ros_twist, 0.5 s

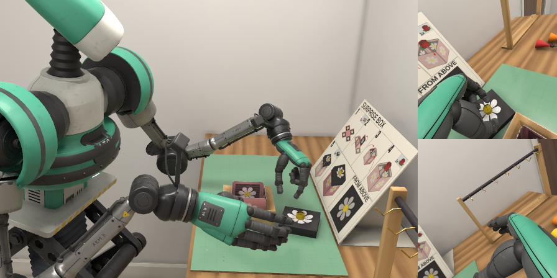R 507 -74 233, 44 80 -40, 88 -48 2, 96, tips 15 -12 123, 21 106 124, 4 106 125, -13 107 122, -28 104 102. L 512 264 102, -6 -34 -94, -95 32 -5, 19, tips 15 -23 124, 15 -70 126, 6 -44 74, -10 -40 66, -22 -39 60. Camera 637 -758 654, -30 88 -37, 94 33 1

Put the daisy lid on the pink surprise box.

right_twist: {linear: {x: 0.000, y: 0.000, z: 0.000}, angular: {x: 0.00, y: 0.00, z: 0.00}}
right_gripper: {position: 0.096}
right_thumb: {thumb_x: 0.000, thumb_y: 0.000, thumb_z: 0.000}
right_index: {index_x: 0.000, index_y: 0.000, index_z: 0.000}
right_middle: {middle_x: 0.000, middle_y: 0.000, middle_z: 0.000}
right_ring: {ring_x: 0.000, ring_y: 0.000, ring_z: 0.000}
right_little: {little_x: 0.000, little_y: 0.000, little_z: 0.000}
left_twist: {linear: {x: 0.068, y: -0.005, z: -0.018}, angular: {x: -0.30, y: 0.19, z: 0.24}}
left_gripper: {position: 0.019}
left_thumb: {thumb_x: 0.000, thumb_y: 0.000, thumb_z: 0.000}
left_index: {index_x: 0.000, index_y: 0.000, index_z: 0.000}
left_middle: {middle_x: 0.000, middle_y: 0.000, middle_z: 0.000}
left_ring: {ring_x: 0.000, ring_y: 0.000, ring_z: 0.000}
left_little: {little_x: 0.000, little_y: 0.000, little_z: 0.000}
